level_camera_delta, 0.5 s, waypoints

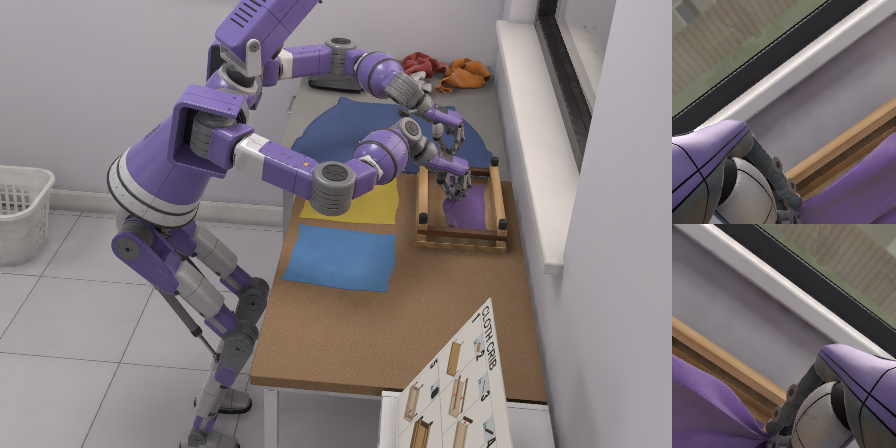R 345 1092 1888, 26 97 -2, 96 -26 -10, 0, tips 14 31 123, 23 44 124, 7 45 124, -10 43 55. L 352 1072 2090, 26 97 -3, -96 26 10, 0, tips 16 -32 123, 23 -46 124, 6 -44 123, -11 -44 56. Base. Camera 1209, 2 53 85, 100 -3 0

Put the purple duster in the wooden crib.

R472527503500500506500t502512496i498496499m499495497r500499501 L474526503501500505500t501488496i499505498m500503498r500500500 B500500500
